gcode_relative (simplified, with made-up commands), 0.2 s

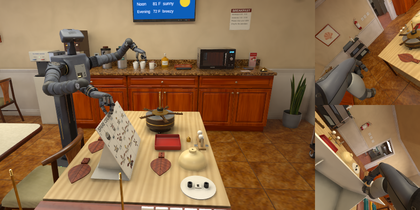R 754 -556 1034, 44 -33 -84, 90 24 37, 7, tips 14 32 125, 24 54 127, 6 55 125, -10 43 56, -22 41 51. L 520 371 1177, 17 0 -98, -98 -1 -17, 37, tips 15 -11 124, 15 -82 125, 7 -43 74, -10 -40 66, -22 -39 60. Base. Camera 1395 -1478 1437, -35 88 -32, 93 36 -1

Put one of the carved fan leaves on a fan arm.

T1 G91 G1 X-24.7 Y21.6 Z17.6 A1.2 B1.9 C0.8 S41.2
T1 M100 (thumb) 0.7 -17.7 -0.3
T1 M100 (index) -0.7 12.8 0.0
T1 M100 (middle) 0.0 15.6 1.0
T1 M100 (ring) 0.1 -2.3 3.4
T1 M100 (little) -0.2 -0.5 2.0
T2 G91 G1 X0.0 Y0.0 Z0.0 A0.0 B0.0 C0.0 S37.4
